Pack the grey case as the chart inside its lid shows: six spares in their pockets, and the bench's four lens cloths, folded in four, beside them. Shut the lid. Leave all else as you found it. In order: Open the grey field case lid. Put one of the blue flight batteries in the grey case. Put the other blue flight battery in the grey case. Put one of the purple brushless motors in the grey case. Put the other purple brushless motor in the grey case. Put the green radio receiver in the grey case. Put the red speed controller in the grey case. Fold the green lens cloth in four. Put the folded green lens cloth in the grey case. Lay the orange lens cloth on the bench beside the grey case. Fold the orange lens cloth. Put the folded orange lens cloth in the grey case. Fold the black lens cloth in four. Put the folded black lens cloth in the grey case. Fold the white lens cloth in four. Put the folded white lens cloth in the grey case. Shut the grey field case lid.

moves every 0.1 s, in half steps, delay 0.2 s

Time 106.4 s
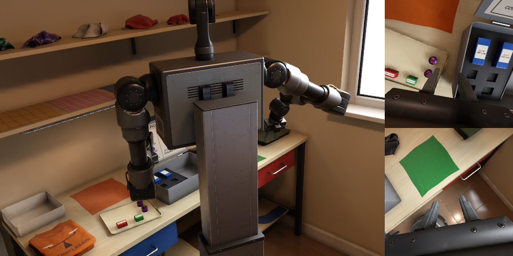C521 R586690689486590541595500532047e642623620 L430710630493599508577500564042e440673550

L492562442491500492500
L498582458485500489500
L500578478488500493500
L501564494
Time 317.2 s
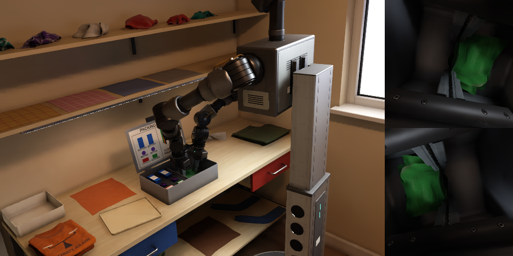C521 R486734694478597491432491573003e548630720 L471734680508598519568509427005e462626620

R498502504500500500509 L497502503500500500508
R495504507500500500518 L493504506500500500518
R494504508 L492504508
R492502508500500500524 L494502508500500500519
R491498507 L492500509
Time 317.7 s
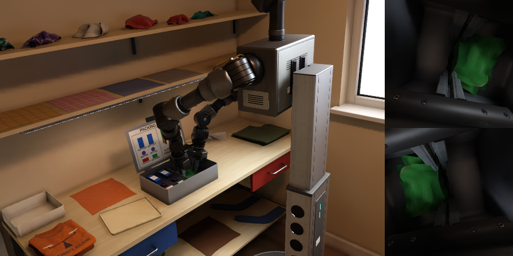C521 R485735695478597490432491573009e547631720 L470735681508598519568509427014e462626621

R490498509500500500511 L492498509500500500511
R492498509 L492498509
R492498508 L493498510
R495498507 L495496507
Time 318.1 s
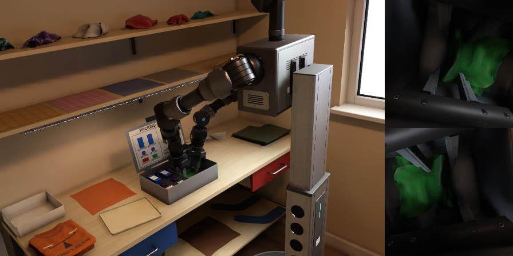C521 R483735697478597490432492573044e547630718 L468735683508598519568509427044e463626623

R498494504 L497492503
R500480500 L500480500
R501464498 L501464498
R504446495e498466545 L504446495
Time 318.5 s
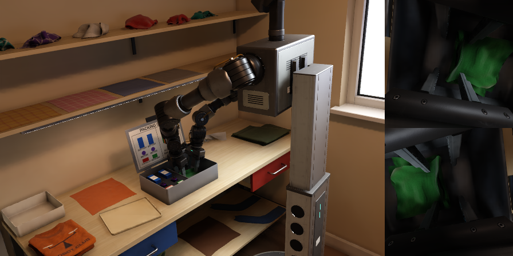C521 R482734698478597490432492573044e546630717 L467734684508598519568509427044e463625624

R510430491500500500490 L508434492500500500490
R524414489499500497500 L508440491
R540406487495500496500 L508454491499500497500
R548412490495500496500 L508464492e484474496
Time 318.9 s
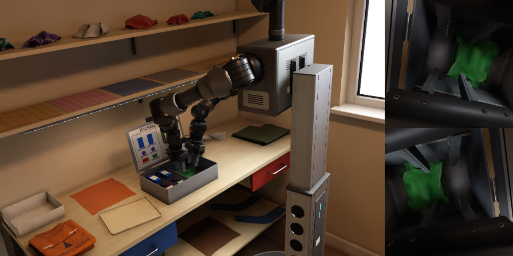C521 R483724697478597491432491573044e546624727 L468724683508598519568509427044e458619620

R550428495496498494500 L506464492497500497500
R550450500499488493500 L508464491
R552472505503480493500e511472531 L507468490
R558484512505472493500 L507470488498500499500
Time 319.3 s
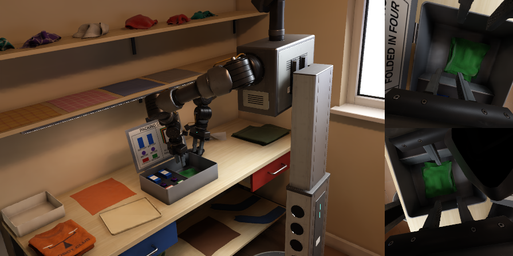C521 R492706696480597489432494573034e550615740 L470715682509598518568507427034e454613618

R564488519508468492500 L509470489
R568492525508468492500 L511472489499500497500
R571492528509468493500 L512476488497500497500
R568492529509466493500 L510482487
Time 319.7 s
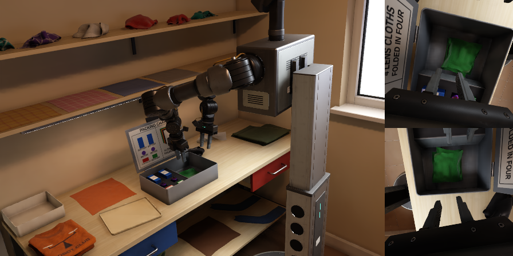C521 R504701698486598489419495559034e553610747 L471708679510598517568506427034e452609616

R565492530508466492500 L510484487498500499500
R563496527508468492500 L511488485497498501500
R557496524509468493500e510482517 L512490488496498500500
R550496521509468493500e503480512 L514492487496498500500
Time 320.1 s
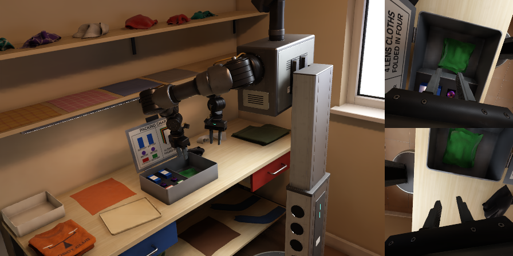C521 R518700704493600493407496538034e557607753 L473704677511598516568504427034e451607613

R541498515507468494500e499482506 L514492487495496502500
R531500509506466496500e497490501 L517492486496496505500
R523500503504466495500 L519492486496496505500
R516498498503466497500 L521494487495496502500
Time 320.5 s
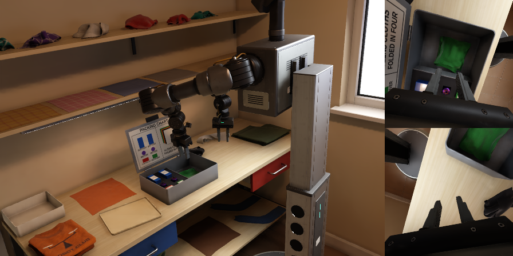C521 R529699709498600498401499515034e559603756 L476702674510599513570503428034e450606613

R514498497500466500500 L523494488495496502500
R514500497500466500500 L525494487495496502500
R516500498500466500500 L528494486495496502500
R514500497500466500500 L530494487495498502500
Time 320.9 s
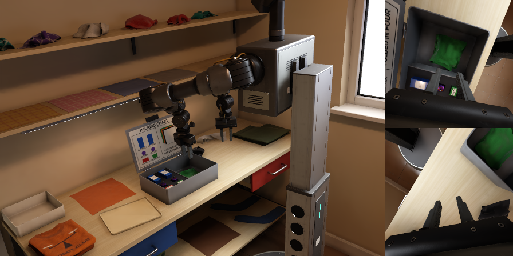C521 R533699709500600500401500490034e559602756 L480701671507599510572502430034e450606615

R512500497500466500500 L530496487495498502500
R510500496500466500500 L530496487496496505500
R510500496500466500500 L532496485496496505500
R510500498500466500500 L534496486495496502500
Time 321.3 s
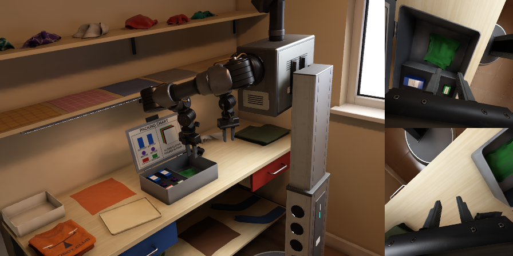C521 R536699708500600500406500466034e559602757 L486700668505600507573501432034e451606617

R510500498500466500500 L534498486495496502500e511498526
R508500497500466500500 L536498487495496502500
R505500498500466500500 L536498487495496502500e514492534
R505500498500466500500 L539498486495498502500e515484541
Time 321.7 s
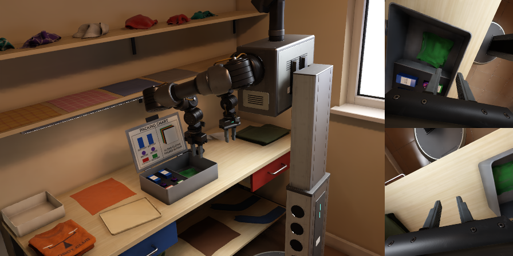C521 R538699708500600500418500443034e559601757 L493699666503600504575501434034e453607622

R503500497500468500500 L536498487496498505500
R503500499500480500500 L523500492
L508500497
hold
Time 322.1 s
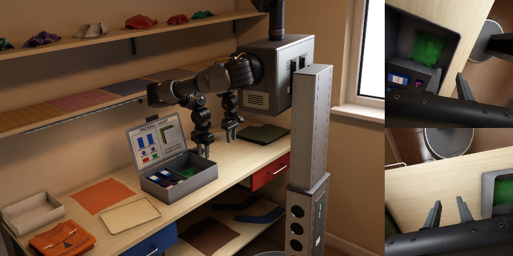C521 R539699707500600500434500425034e559600757 L501699663500600501577500436034e456605629

hold
L500500500
hold
L504500502
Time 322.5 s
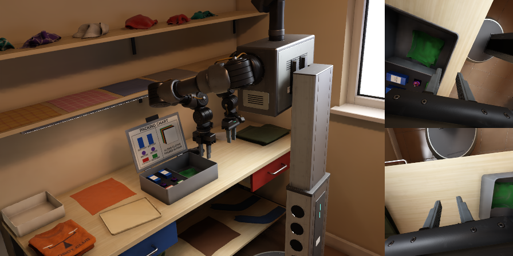C521 R539699707500600500436500423034e559600757 L502699662500600500577500436034e457605630

L504500502
hold
hold
hold
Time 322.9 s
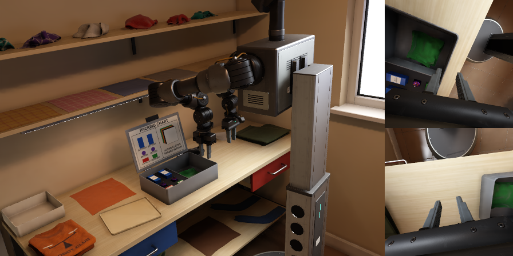C521 R539699707500600500436500423034e559600757 L502699663500600500577500436034e457606630

B500500504
B500500510
B500500518
B500500526
R497498497 L499500497500498500500 B500500533
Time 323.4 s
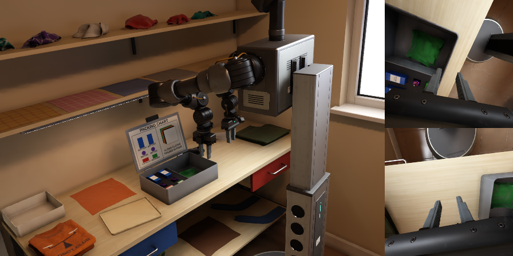C521 R538699707500600500437500422034e557600756 L502699662500600500578500437034e457606629

B500500539
B500500545
B500500551
R500500500500498500500 B500500558
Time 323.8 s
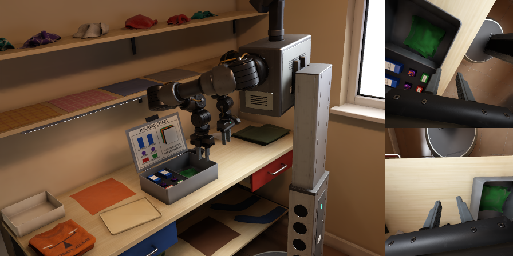C521 R530699701500600500445500417034e545600752 L499699653500600500584500445034e457606616

B500500562
R499500497 L499500497 B500500567
B500500572
B500500575
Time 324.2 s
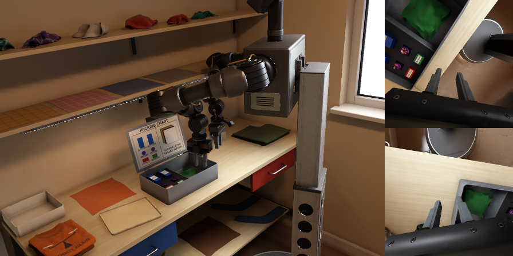C521 R518699690500600500460500408034e524600743 L496699637500600500592500460034e461606594

L501498498 B500500577
B500500579
B500500582
B500500584
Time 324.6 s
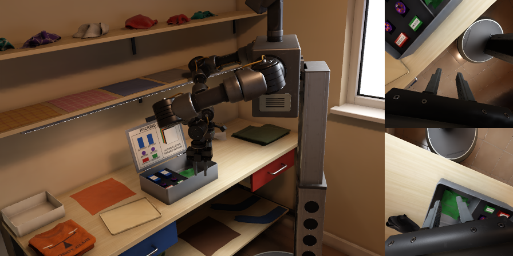C521 R506699671500600500482500402034e500600724 L495699615500600500598500482034e472606565

B500500584
B500500583
B500500582
B500500582
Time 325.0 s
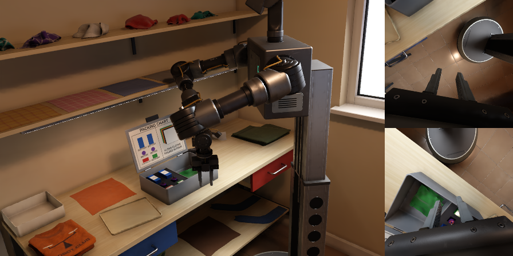C521 R497699648500600500507500400034e478600698 L501699591500600500600500507034e491605537

B500500580
B500500576
B500500573
B500500570
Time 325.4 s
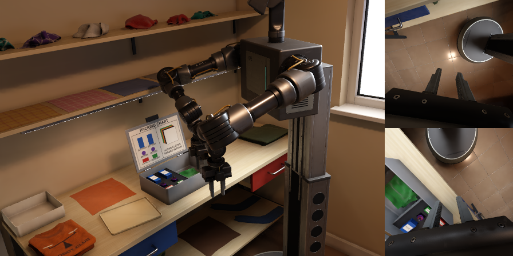C521 R495699624500600500532500405034e464600668 L513699570500600500595500531034e516605515

B500500564
B500500559
L499500502 B500500554
B500500548
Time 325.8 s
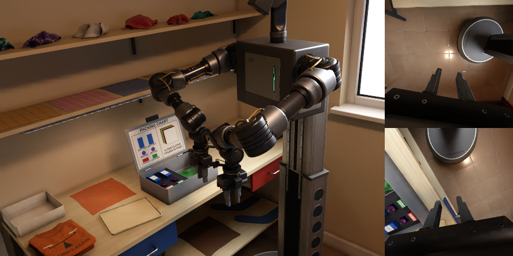C521 R497699604500600500551500414034e458600640 L527699554500600500586500551034e541605501

B500500542
R499500502 B500500536
B500500528
L499500502 B500500521
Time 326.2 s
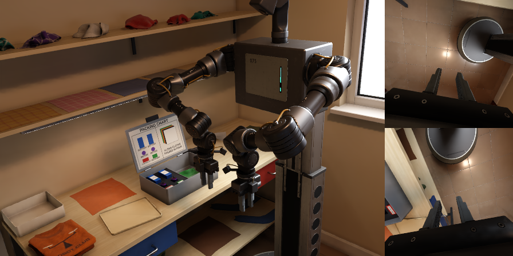C521 R502699590500600500563500423034e457600620 L538699545500600500578500563034e561606495

B500500514
R498500504 B500500507
R499500502500502500500
R499500502
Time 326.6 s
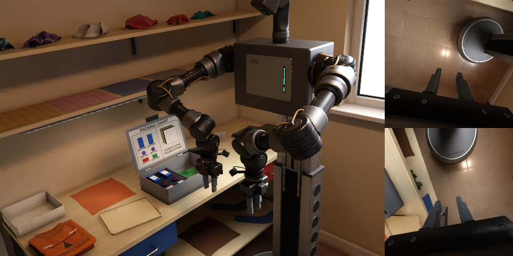C521 R505699584500600500568500427034e458600610 L544699542500600500573500568034e570606493

hold
hold
hold
B501500500
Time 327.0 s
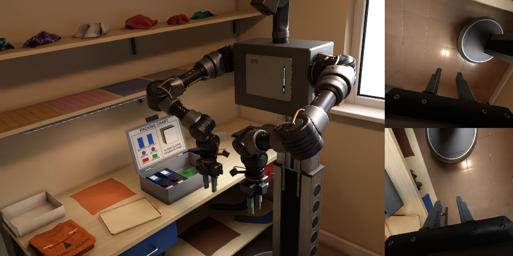C521 R504699584500600500568500427034e458600610 L544699542500600500573500569034e570606493

B504500500
B511500500
B518500500
B525500501
B532500501
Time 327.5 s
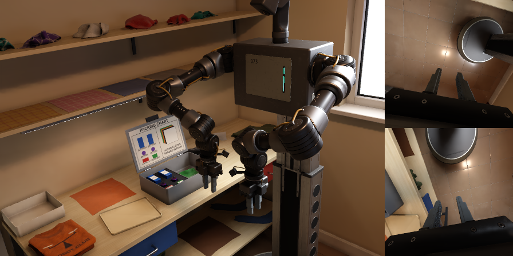C521 R503699583499600500568500427034e456600609 L543698541500600499573501569034e569606492

B538500501
B543500501
B549500501
B554500501
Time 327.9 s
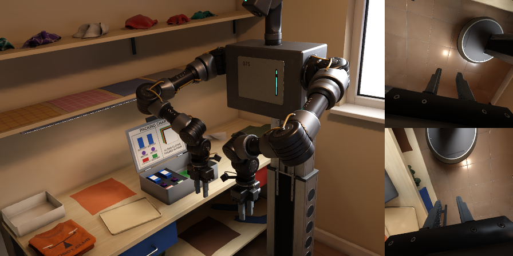C521 R494699574500600500568500427034e447600599 L533699532500600500573500569034e559606483

B558500501
B562500501
B564500501
B568500501
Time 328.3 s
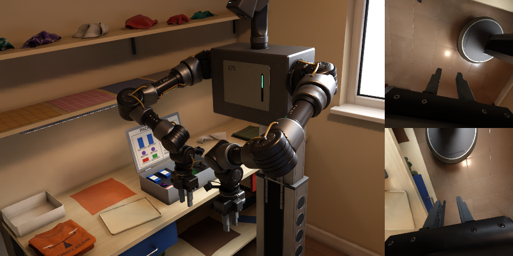C521 R477699558500600500568500427034e430600583 L517699516500600499572501569034e543606467

B570500501
B570500501
B571500502
B571500502
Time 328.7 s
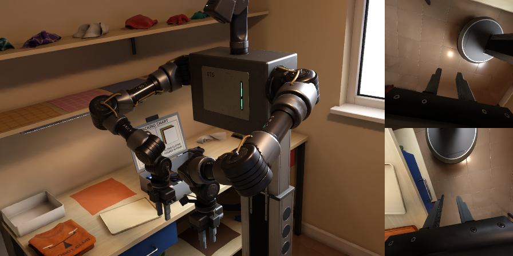C521 R456699537500600500569500427034e409600563 L496699496500600500572500569034e522606447

B570500501
B569500501
B566500501
B563500501
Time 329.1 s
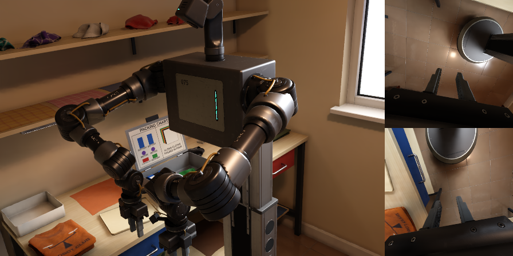C521 R433699515500600500569500428034e387600541 L473699474500600500572500569034e500606425

B559500501
B555500501
B550500501
B545500501
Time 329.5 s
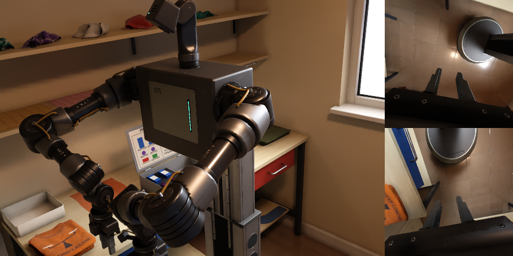C521 R413699496500600500569500428034e367600521 L453699454500600500572500570034e480606406

B540500501
B535500501
B528500501
B521500500
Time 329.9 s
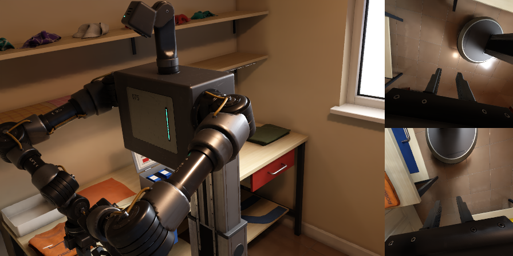C521 R399699481500600500569500428034e352600507 L439699440500600500572500570034e466606392

B515500500
B508500500
B502500498
B499500494
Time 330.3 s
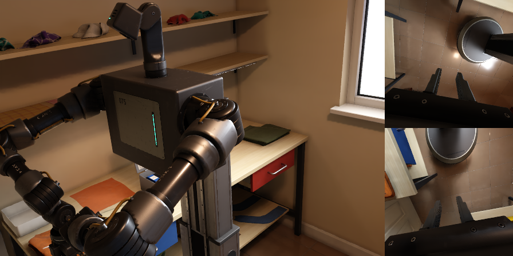C521 R392699474500600500569500428034e345600500 L432699433500600500571500570034e459606385

B500500487
B500500480
B500500473
B500500467
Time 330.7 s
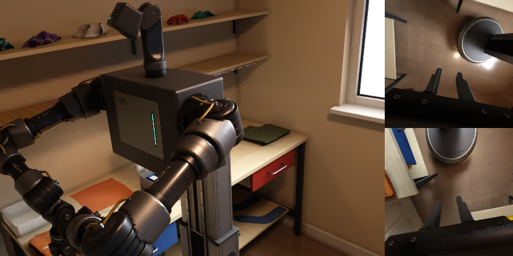C521 R391699476500600500568500427034e344600501 L431699434500600500573500569034e457606385

R499500502 L499500502 B500500461
B500500455
B500500449
L499498502 B500500444
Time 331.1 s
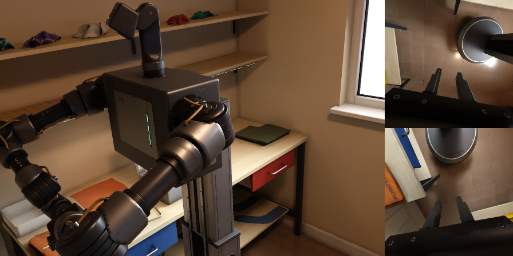C521 R387699484500600500561500421034e343600514 L422699438500600500579500561034e444606387

R499500502 B500500440
B500500435
L499500502 B500500430
B500500427
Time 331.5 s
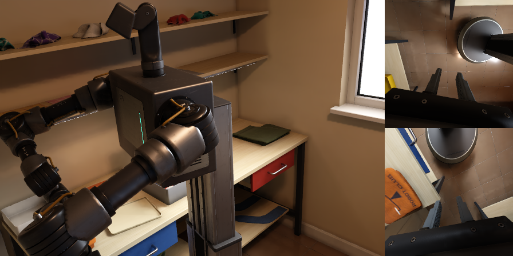C521 R383699500500600500547500412034e345600537 L410699449500600500588500548034e423606395

B500500424
B500500422
B500500419
B500500417
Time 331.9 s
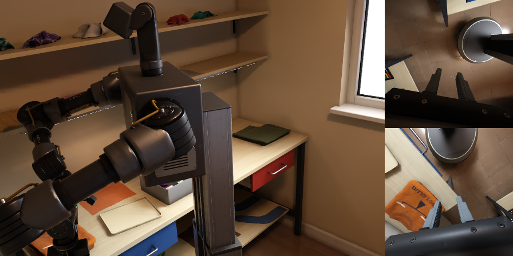C521 R381699521500600500526500404034e352600565 L396699465500600500596500527034e397606410

R501500503 B500500416
B500500415
B500500415
B500500416
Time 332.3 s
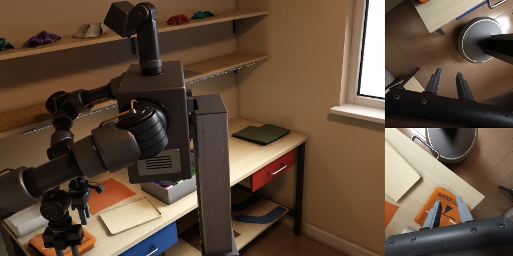C521 R385699545500600500502500400034e368600595 L386699487500600500600500502034e373606434

B500500416
B500500418
B500500421
B500500422
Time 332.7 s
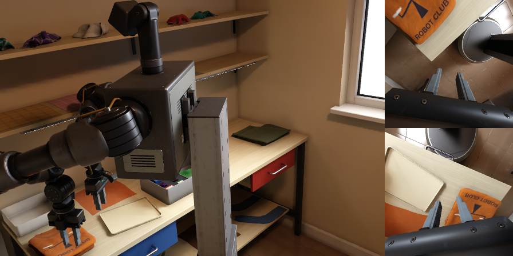C521 R395699568500600500476500403034e391600621 L381699512500600500597500477034e355606463

B500500426
B500500430
B500500434
B500500438
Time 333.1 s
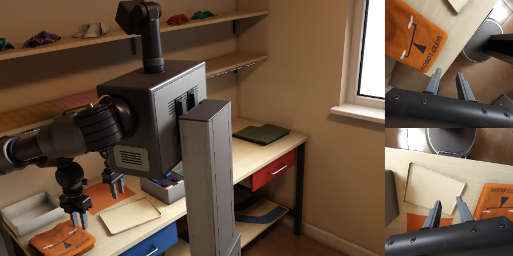C521 R409699586500600500454500411034e418600638 L382699535500600500589500455034e346606493

R499498497 B500500442
B500500448
B500500454
L499500497 B500500460
